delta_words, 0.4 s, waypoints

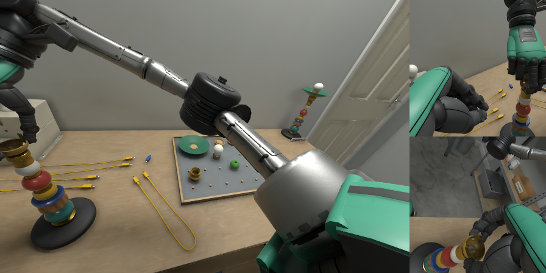R -307 201 201, 1 100 0, -35 1 -94, 30, tips 15 24 124, 25 68 126, 6 68 125, -10 40 60, -21 40 54. L -458 154 126, 59 79 19, -1 25 -97, 0, tips 14 -43 124, 22 -52 126, 4 -52 125, -12 -51 122, -28 -53 109. Base. Head -41 24. Camera 472, 9 55 83, 99 -15 0

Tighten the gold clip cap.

R down 4 cw 20 close 15t503525493i498485496m500488495r500501497l499501497 L right 0 tipaway 1t501496499i499503499m500499500r500499500l500500500 B500500500
